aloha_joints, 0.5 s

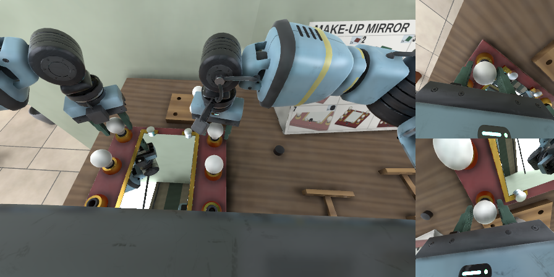R joints 119 16 -89 103 -91 91 -83, 448 -10 871, 0 0 -100, 18 98 0, 52. L joints 131 58 -103 119 93 -84 83, 453 270 872, 0 0 -100, 39 -92 0, 52. Torso joints 352. Base. Camera 201 2 1238, 52 2 -85, 4 -100 0
[2.290, 1.011, -1.798, 2.069, 1.618, -1.461, 1.444, 0.47, 2.083, 0.282, -1.553, 1.802, -1.597, 1.584, -1.445, 0.48, 0.352, 0.000, 0.000, 0.000]

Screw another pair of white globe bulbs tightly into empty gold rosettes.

[2.302, 1.010, -1.816, 2.067, 1.623, -1.452, 2.583, 0.47, 2.094, 0.284, -1.567, 1.801, -1.585, 1.569, -2.587, 0.48, 0.353, 0.000, 0.000, 0.000]
